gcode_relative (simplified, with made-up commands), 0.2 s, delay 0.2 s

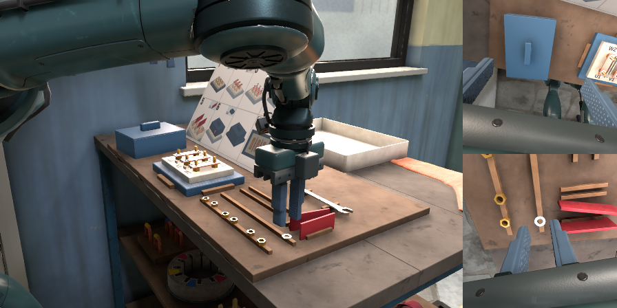R 464 -269 63, 0 0 -100, 99 12 0, 26. L 498 321 266, 0 0 -100, 0 -100 0, 110. Base. Camera 79 -711 355, 50 81 -31, 85 -53 0

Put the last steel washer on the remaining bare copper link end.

T1 G91 G1 X-0.2 Y0.6 Z-11.8
